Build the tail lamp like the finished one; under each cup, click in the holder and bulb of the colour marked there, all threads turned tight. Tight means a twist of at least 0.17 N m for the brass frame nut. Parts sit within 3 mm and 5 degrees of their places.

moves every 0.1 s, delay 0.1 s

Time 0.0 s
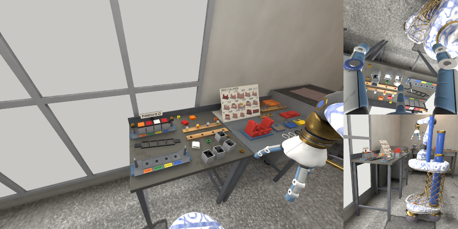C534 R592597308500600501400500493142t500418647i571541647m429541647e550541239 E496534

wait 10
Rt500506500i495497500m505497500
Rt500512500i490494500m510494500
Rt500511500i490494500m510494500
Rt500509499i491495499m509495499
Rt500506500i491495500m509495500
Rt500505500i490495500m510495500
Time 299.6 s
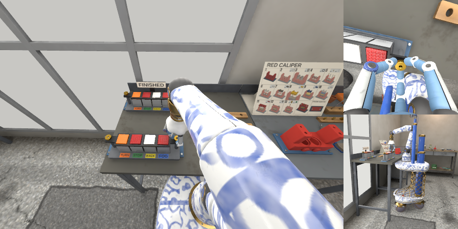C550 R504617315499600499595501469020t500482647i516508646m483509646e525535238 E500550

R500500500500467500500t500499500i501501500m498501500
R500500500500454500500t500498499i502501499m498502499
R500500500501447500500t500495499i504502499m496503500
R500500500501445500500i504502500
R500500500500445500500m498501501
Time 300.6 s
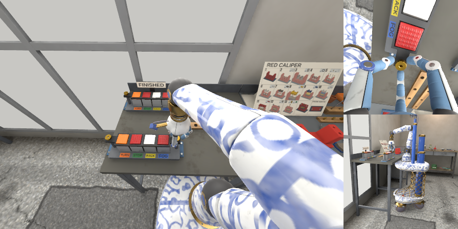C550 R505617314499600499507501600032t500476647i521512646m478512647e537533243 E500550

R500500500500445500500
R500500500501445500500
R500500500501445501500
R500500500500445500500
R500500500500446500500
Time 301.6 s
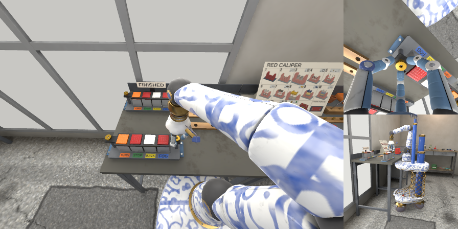C550 R504617314499600499403499476032t500476647i521512646m478512647e544533247 E500550

R500500500501445501500
R500500500501445501500
R500499500500445500500
R500499500500445500500
R500500500500445500500
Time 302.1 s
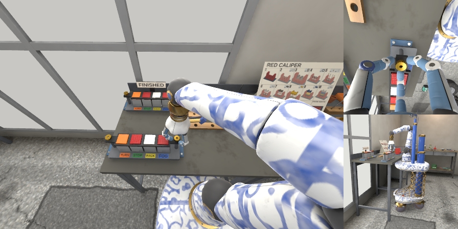C550 R504617315499600499467499406032t500476647i521512646m478512647e547533249 E500550

R500500499501449501500
R500500500500467500500
R500500500500487500500
R500500500500498500500
hold
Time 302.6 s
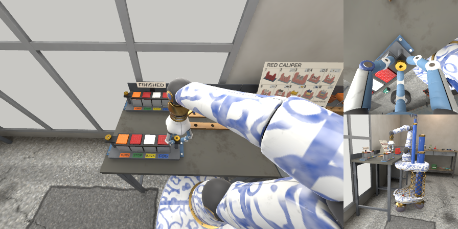C550 R504617314499600499525499403032t500476647i521512646m478512647e550533250 E500550

Rt500504499i498499500m503499500
R500500501500502500500t500506499i496498500m504498500
R501500501500505500500t500505500m505498500
R501499500500511500500t500504500i496498500m504498500
R500499500500518500500t500504500i496498500m505498500
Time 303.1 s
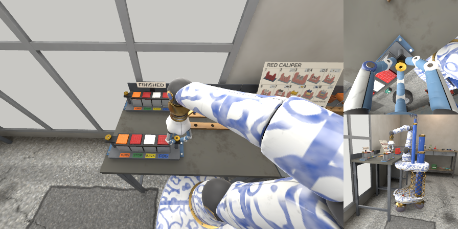C550 R505617315499600499520499402024t500481646i518510646m482510647e550533250 E500550

R500500500500533500500i496498500m500500499
R500500500500547500500t500504498i496498498m505496497
R500500500500554500500t500509495i487493493m513490492
R500500500500556499500t500515492i480489488m521486488
R500500500499556499500t500516492i479489487m521487487
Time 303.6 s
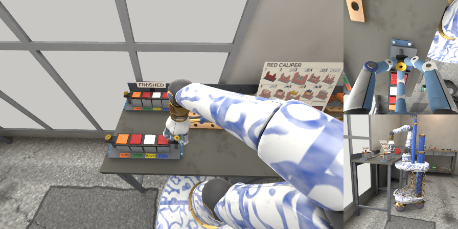C550 R505617315499600500450499413019t500483646i516508646m484510646e548533248 E500550

R500499500499556500500
R500499500500555500500
R500499500500556500500i479490487m519487488
R500499501500556500500
R500499501500556500500
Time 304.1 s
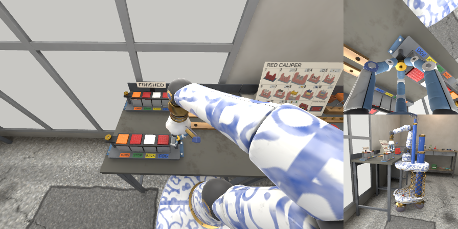C550 R505617314499600500400499495018t500484646i516508646m485509646e544533246 E500550

R500499501500555500500
R500499501499555500500
R500499501499556500500
R501499501500556500500
R501499501500556500500
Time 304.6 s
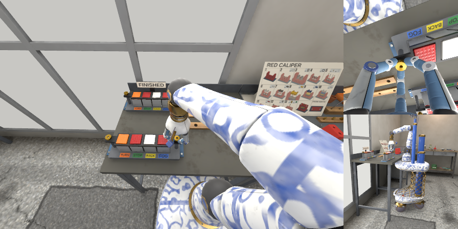C550 R505617314499600499451500587018t500483646i516508646m485509646e539533244 E500550

R501499501500556500500
R501499501500555500500
R501499501500556500500
R501499501500556500500
R501499501500556500500
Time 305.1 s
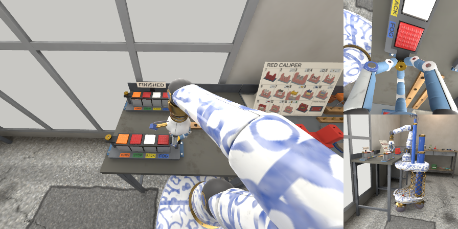C550 R505617314499600499547501589018t500483646i515507646m485509646e535533242 E500550

R501499501500555499500
R501499500500555500500
R501499500500556500500
R501499500500556500500e483503494
R501499500499556500500
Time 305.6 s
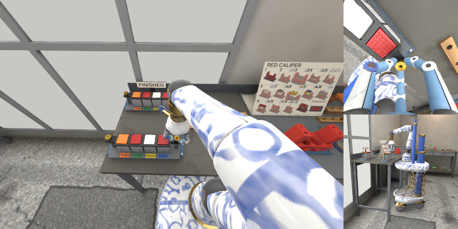C550 R504617314499600500600501509018t500483646i515508646m485508646e528534239 E500550

R501499500500552500500
R501499500500533499500
R501499500500513499500
hold
hold
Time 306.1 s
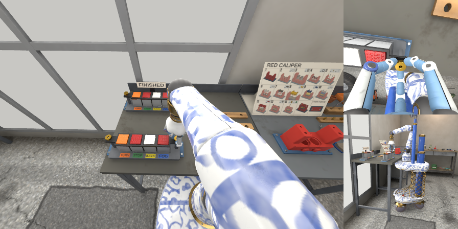C550 R505617315499600499591500460018t500483646i515508645m484508646e524535238 E500550

R501499500500497500500t500513493i484493491m515491492
R501498500500494500500t500504498i494498498m505497498
R501499500500489500500t500499500i501500500m500501500
R501499500500482500500t500499500i501500500m500501500
R500499500500467501500t500499500i502501500m499501500
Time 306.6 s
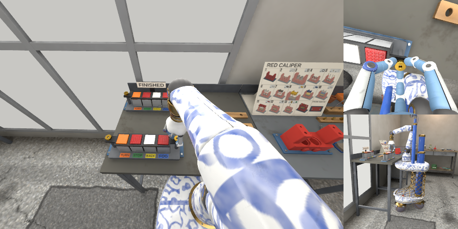C550 R505617315499600499595500470021t500481647i516509646m482508647e525535238 E500550

R500499500500453501500t500499499i502501499m499501499
R500500500501445500500t500497499i504502499m497502499
R500500500501445500500t500496500i503501500
R500500500500444500500t500497500
R500500500500444500500i501501501m499501501
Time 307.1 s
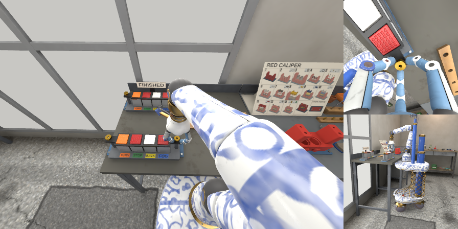C550 R505617315499600500584501553029t500477646i519510645m480510646e531534240 E500550

R500500500500444500500i501501501m499501501
R500500500500445500500i501501501
R501500501500445500500i501501500m500501500
R500500500500445501500i501501500
R500500500500444501500
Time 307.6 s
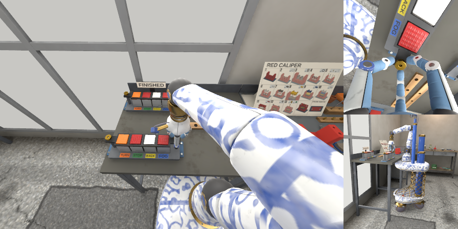C550 R505617315499600499501501600032t500476646i521511646m479512647e537533243 E500550

R500500500500444500500t500499501
R500500500501444500500
R500500500501444500500
R501500500500445500500
R500500500500445500500
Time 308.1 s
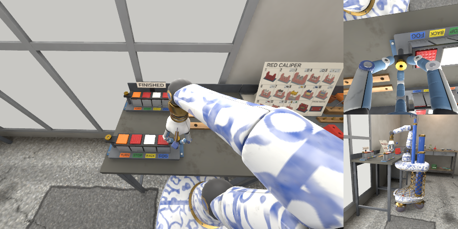C550 R505617315499600500416499554033t500475647i521512646m479512647e541533245 E500550

R500500500500445500500
R500499500500445500500
R500499500500445500500
R500500500501444500500
R500500500501444500500
